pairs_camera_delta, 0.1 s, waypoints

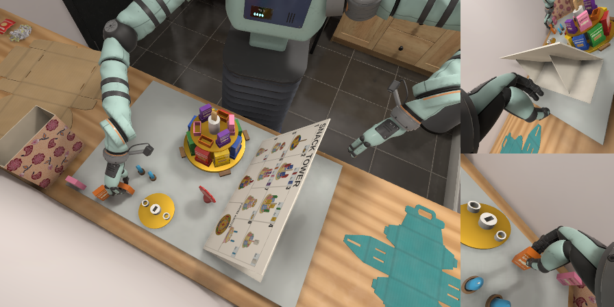R -325 100 771, -5 43 90, -41 81 -41, 11, tips 12 27 104, 20 50 106, 6 51 105. L 341 -13 673, -4 43 90, 83 -48 27, 25, tips 12 -21 104, 20 -58 105, 5 -58 105. Base. Camera 825, 4 -43 -90

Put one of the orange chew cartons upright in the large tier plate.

R: position x=+12 y=-16 z=-20 rotation rx=+0.1 ry=+0.0 rz=-0.1 grip=-11 thumb thumb_x=+2 thumb_y=+13 thumb_z=-4 index index_x=-1 index_y=-7 index_z=-2 middle middle_x=+0 middle_y=-6 middle_z=-3 | L: position x=+0 y=-1 z=+0 grip=+1 thumb thumb_x=+0 thumb_y=+1 thumb_z=+0 index index_x=+0 index_y=+0 index_z=+0 middle middle_x=+0 middle_y=+0 middle_z=+0 | base forward=+0 left=+0 turn_left=+0.0
